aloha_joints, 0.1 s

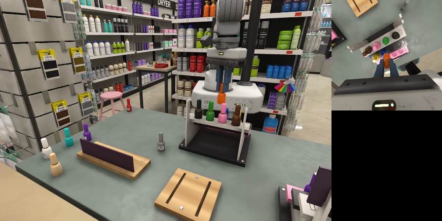R joints -3 10 121 1 49 36, 468 20 210, 0 1 -100, -56 -83 -1, 14. Torso joints 487. Base. Camera 1072 13 366, -88 -27 -38, -29 96 -1
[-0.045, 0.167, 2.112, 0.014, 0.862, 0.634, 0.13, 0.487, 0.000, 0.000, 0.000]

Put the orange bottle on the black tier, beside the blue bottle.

[-0.003, 0.231, 2.170, 0.009, 0.746, 0.769, 0.00, 0.487, 0.000, 0.000, 0.000]
